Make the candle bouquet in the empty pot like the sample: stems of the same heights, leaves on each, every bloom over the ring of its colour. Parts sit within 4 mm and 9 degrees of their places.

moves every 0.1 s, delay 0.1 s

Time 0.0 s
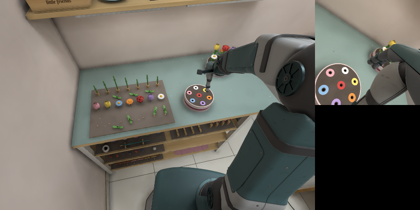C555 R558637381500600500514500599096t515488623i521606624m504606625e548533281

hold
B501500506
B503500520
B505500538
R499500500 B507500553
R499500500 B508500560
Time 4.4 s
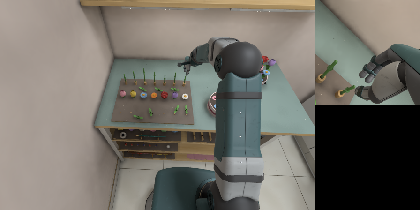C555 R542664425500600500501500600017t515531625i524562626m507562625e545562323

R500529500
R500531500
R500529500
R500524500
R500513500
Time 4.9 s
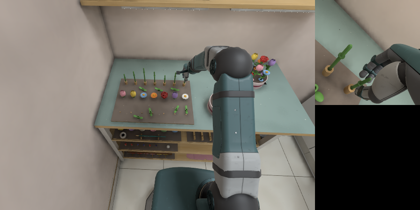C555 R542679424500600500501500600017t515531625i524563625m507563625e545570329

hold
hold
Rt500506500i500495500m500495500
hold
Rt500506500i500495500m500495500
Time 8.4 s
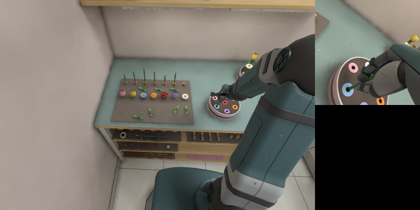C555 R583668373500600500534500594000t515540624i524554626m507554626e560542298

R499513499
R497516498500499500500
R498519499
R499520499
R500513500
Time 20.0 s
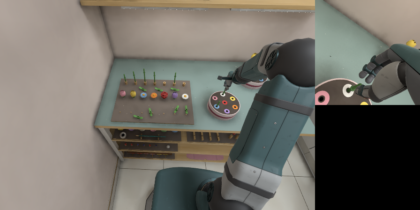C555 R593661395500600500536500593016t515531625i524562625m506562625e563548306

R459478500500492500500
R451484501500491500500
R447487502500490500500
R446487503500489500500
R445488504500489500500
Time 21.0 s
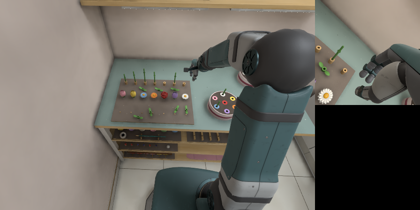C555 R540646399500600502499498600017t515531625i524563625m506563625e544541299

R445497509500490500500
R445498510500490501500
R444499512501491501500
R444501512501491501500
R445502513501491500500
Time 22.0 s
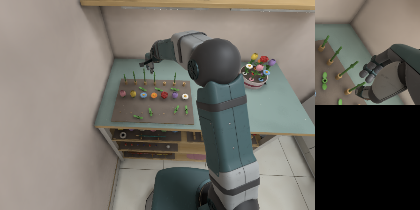C555 R483648413499600502466498594017t515531625i524563625m506563625e523555313

R449511518501493501500
R450511519501494501500
R451512520501495501500
R452514520501495501500
R457518519501495500500
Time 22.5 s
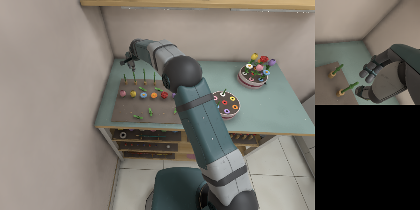C555 R456655424499600502456497590017t515531625i524563625m506563625e511575323

R464521516501496500500
R477523511
R489522505
R497513502501500501500
R499504501
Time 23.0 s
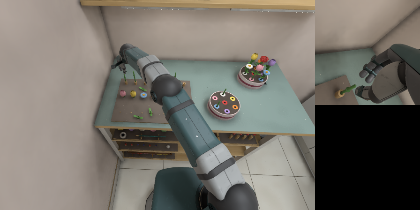C555 R445665429498600503452497588017t515531625i524563625m506563625e505594328

R500501500
hold
R501501500
R501509500
R500519500
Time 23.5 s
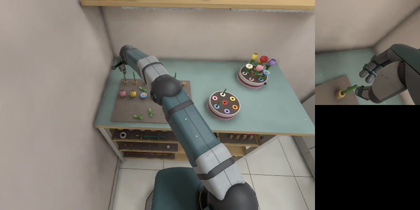C555 R445667429498600503452496588017t515531625i524563625m506563625e505594329

R500526500
R500527500
R500525500
R500522500
R500512500
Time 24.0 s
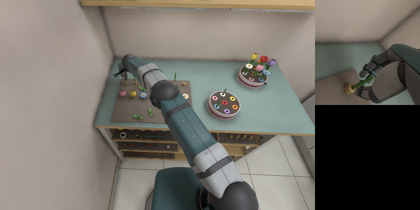C555 R445680429498600503452496588017t515531625i524563625m506563625e504603330

hold
hold
Rt500506500i500495500m500495500
hold
Rt500506500i500495500m500495500
Rt500506500i500494500m500495500
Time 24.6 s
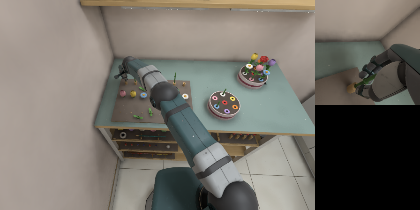C555 R445681429498600503452496588008t515535625i524559626m506559625e504603330

Rt500505500i500495500m500495500
Rt500506500i500494500m500495500
R500498500t500502499i500497499m500500499
R500489500t501503499i499499499m500500499
R501478500
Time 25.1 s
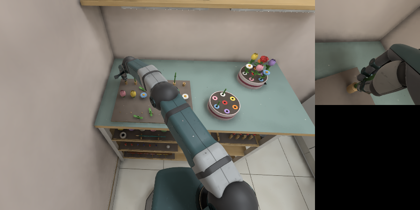C555 R445681429498600503452496588000t515540625i524553626m506554625e504602330

R503468498
R507464496
R518466489499502500500
R530471483499503500500
R538474478500503500500
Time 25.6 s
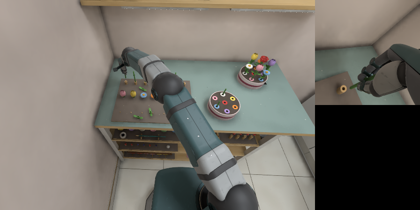C555 R451664426498600503454496589000t515540625i524555625m506555625e509581325

R542477476500504499500
R545480476499505499500
R546482476499505499500
R547483477499505499500
R547483477499506499500
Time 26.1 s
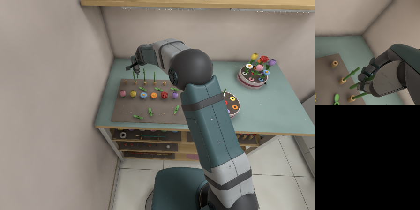C555 R474653413498600504461496592000t515540625i524555625m506555625e521557314

R548485478499507500500
R549487479499507499500
R550489480499507499500
R551491480499508499500
R552492481499508499500t499502499
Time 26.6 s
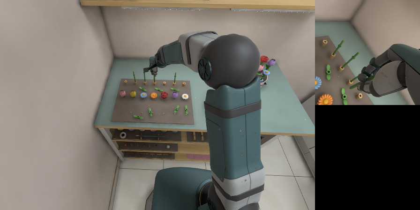C555 R499645401499600503473497596000t515540625i524555625m506555625e532543301

R553494481499509499500
R553495482499510500500
R553497483499510500500
R554499484499510499500
R554501484499510499500
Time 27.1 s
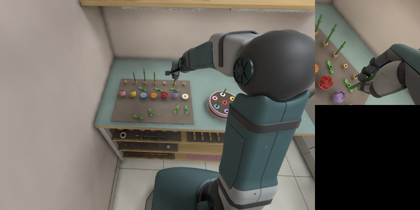C555 R526643390499600502490498599000t514540624i524555625m506555625e541537290

R555503485499511500500
R555505485499512500500
R555507486499512500500
R556508487499512499500
R556510488499512499500
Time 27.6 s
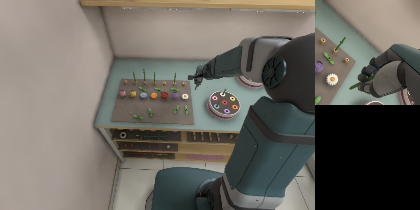C555 R554645382500600501512499599000t514540624i524555625m506555625e548535286

R555512488500512499500
R555513489500512499500
R555515490499512500500
R555516491499512500500
R554518491500511499500
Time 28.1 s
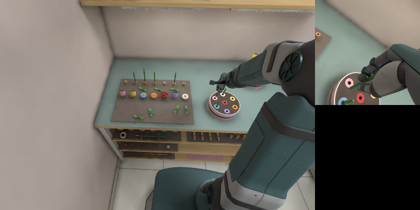C555 R582652376500600500534500594000t514540624i524555625m506555625e557537289

R553519491500511499500
R550519492500510500500
R540518495500508500500
R528515496500505499500
R515509497
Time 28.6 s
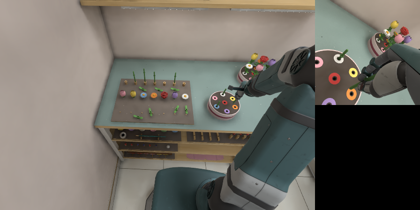C555 R605662372499600500550500587000t514540624i524555625m506555625e567543296

hold
R501500499500500500500
Rt501502500
R501501500
R502508501
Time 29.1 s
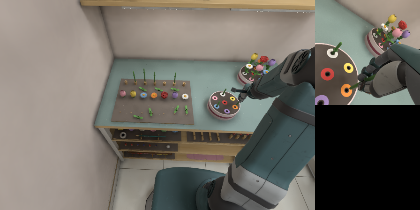C555 R608663372500600500550500586000t515540625i524555625m506555625e568543296

R502514501
R501515501
R500512500
R499513499
R498516498
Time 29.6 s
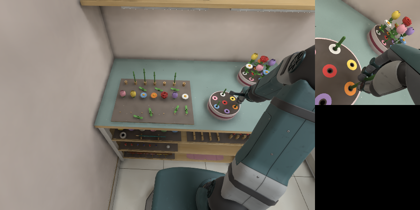C555 R609671372500600500550500586000t515541625i524555625m506555625e571547301

R498519499
R499520499
R500513500
hold
hold
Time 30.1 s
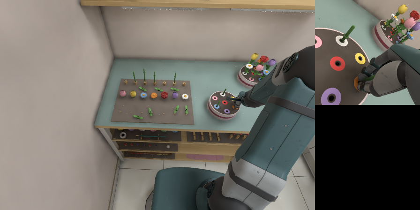C555 R608678372500600500550500586000t515540625i524555625m506555625e573551305

hold
Ri500499500
Rt500501500
Rt500499500i500501500m500501500
Rt500497500i500503500m500504500
Rt500495500i500506500m500506500
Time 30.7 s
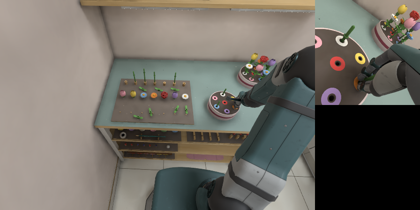C555 R608678372500600500550500586001t515540625i524555626m506555625e573551304

Rt500492500i500507500m500508500
Rt500494500i500504500m500503501
hold
R500498500m500499500
R500489500
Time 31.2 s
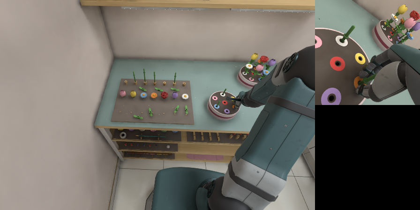C555 R608678372500600500550500586014t515532625i524562626m506561626e573551304

R500478500
R499470500
R496468501t500499500i500501500m500502500
R486475509500497500500
R474484518500493500500
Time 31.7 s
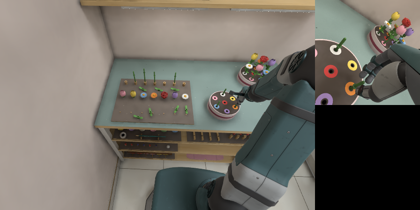C555 R607665372500600500550500587015t515532625i524562626m506562625e567544297

R464491524500491500500
R458493527500490500500
R456494529500489500500
R455495529500489500500
R454495529500490500500
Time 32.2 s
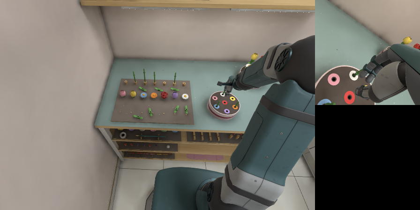C555 R587660386500600500533500594017t515531625i524562626m506563625e559544301

R454494529500490501500
R454494529500490500500
R454494529501490500500
R454495528501491500500
R454495528500491501500
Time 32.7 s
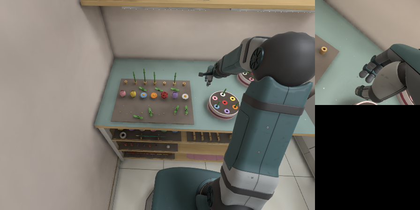C555 R563657401500600500515500599017t515531625i524562626m506563625e551547307

R454494529500492501500
R454494529500492500500
R455495528500492500500
R455495527501492500500
R458498525501493500500
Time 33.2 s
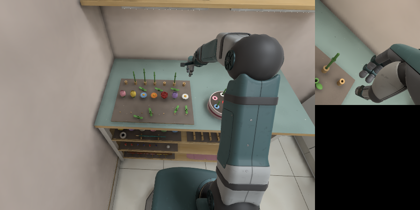C555 R540654417500600499499501600017t515531625i524562626m506563625e543554315

R464502522501494500500
R476510515
R488516507500499500500
R495511502
R498504500
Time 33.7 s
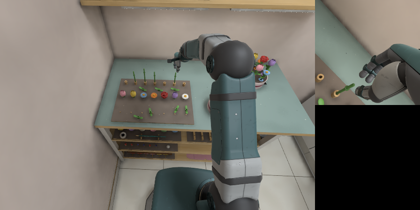C555 R527658425500600499492501600017t515531625i524562626m506563625e539560321

R499501500501500500500
R500500500
R500500500500500500500
R500501500
R500509500
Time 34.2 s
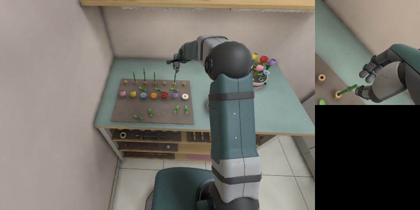C555 R526659425500600500492500600017t515531625i524562626m506563625e539561322

R501519500
R501526500
R500528500
R500526500
R500521500
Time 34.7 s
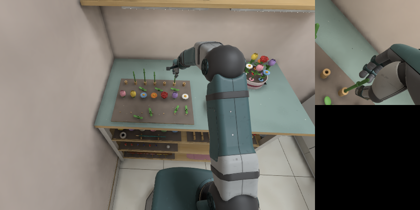C555 R526672425500600500492500600017t515531625i524562626m506563625e538567326

R500512500
hold
hold
Rt501507500i500495500m500495500
hold
Rt500507500i500494500m500495500
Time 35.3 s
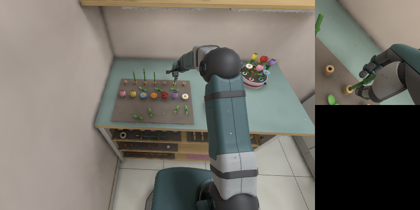C555 R526675425500600500492500600012t515534625i524560626m506561625e538568327

Rt500506500i500494500m500495500
Rt500506500i500494500m500495500
Ri500494500m500495500
Rt500502499i500498499m500499499
Rt500504498i499498499
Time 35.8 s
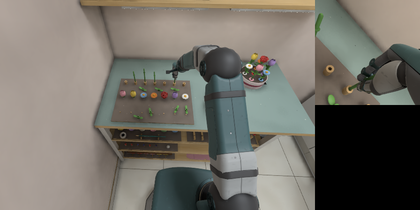C555 R526675425500600500492500600000t515540626i525554627m506555626e538568327

R501499500i499498498
R500490500i500501499
R500479500i500502500
R501470499
R505467497500501500500
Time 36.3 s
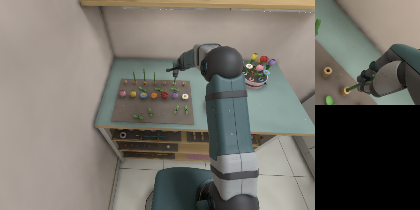C555 R526669425500600500492500600000t514540625i523551626m506556625e539564324

R513469492500502500500
R522475485500504500500
R532484479499505500500
R540490475499507500500
R543492473500508500500
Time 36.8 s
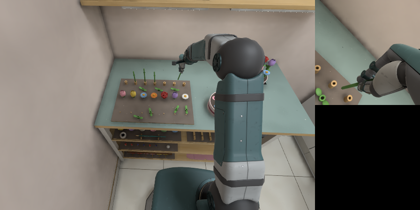C555 R537656418500600500498500600000t514540625i523551626m506556625e544553315

R544492471500508500500
R544492472499508500500
R544493472499508500500
R545493472500509500500
R545492472500509500500
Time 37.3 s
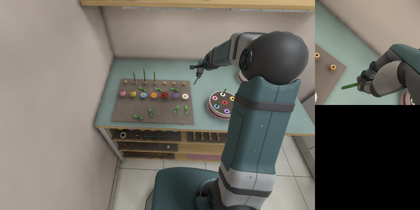C555 R560652403500600500514500599000t514540625i523551626m506556625e552544303

R544492473499509500500
R542495474499508500500
R535506479500507499500
R526517484500505500500
R515524491499503500500
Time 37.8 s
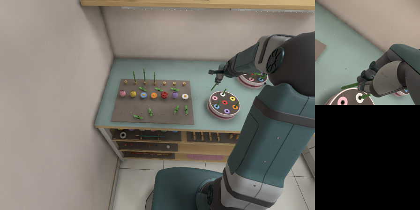C555 R580651390500600501529499596000t514540625i523551626m506556625e557541298

R507523496
R503514499
hold
hold
hold
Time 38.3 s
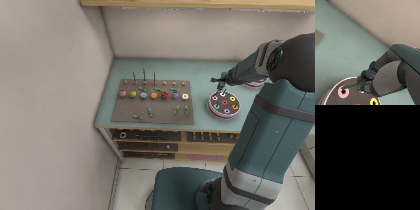C555 R583659388500600500530500595000t514540625i523551626m506556625e559543301

R505503499500501500500
R510507498501502500500
R508509498501502500500
R503509499500501500500
R498508500
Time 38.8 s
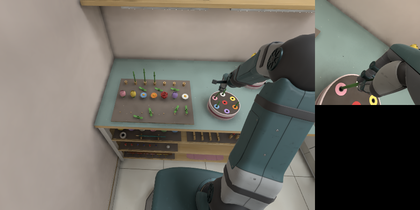C555 R586662387500600500533500594000t514540625i523551626m506556625e560545302

R495508501500499500500
R492510502500498500500
R492512502500498500500
R495515501
R498517500
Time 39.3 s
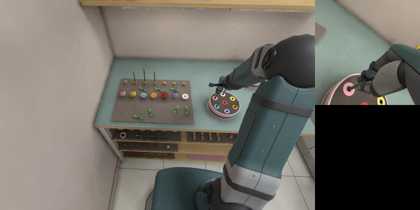C555 R583668388500600500531500595000t514540625i523551626m506556625e561548306

R499512500
hold
hold
hold
Rt501502500i500501501m500499500
Rt500499500i500501500m500499500
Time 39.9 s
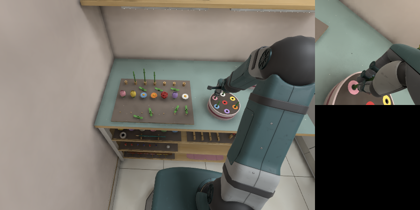C555 R583671388500600500531500595000t514540625i523551626m506556625e561549308

Rt500498500i500502500m500502500
Rt499495500i500504501m500504500
Rt500492500i500512501m500509500
Rt500494500i500510500m500508500
Rt501496500i500506499m500502500
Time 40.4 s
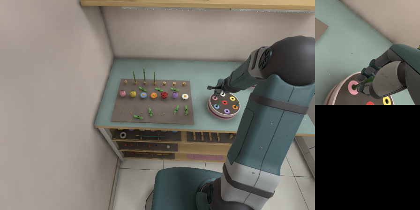C555 R583671388500600500531500595011t514534625i523559627m506562625e561549308

Ri500501499m500498500
hold
hold
R500494500
R500483500
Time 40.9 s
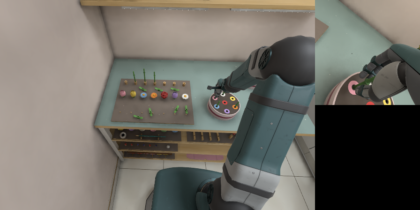C555 R583671388500600500531500595015t515532625i523562626m506562625e561549307

R500472500
R499463500
R493465503500498500500t500499499i501501499m500501500
R482474508500496500500
R469486514500493500500t500499500i500501500
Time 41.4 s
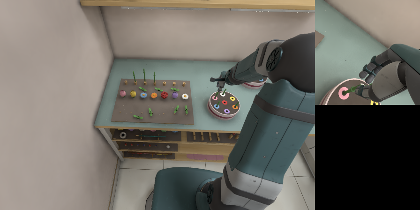C555 R580655389500600500529500596015t515532624i524562625m506562625e557542299

R459494518500491500500
R453499520500490500500
R451500521500490500500
R450500521500490500500
R450499521500490500500
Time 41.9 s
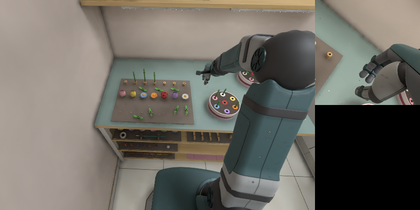C555 R558653399500600500512500599017t515531625i523563625m506562625e549544303

R449500521500490500500
R449500521500491501500
R450500520500492501500
R450499521501492500500
R450499521501491500500
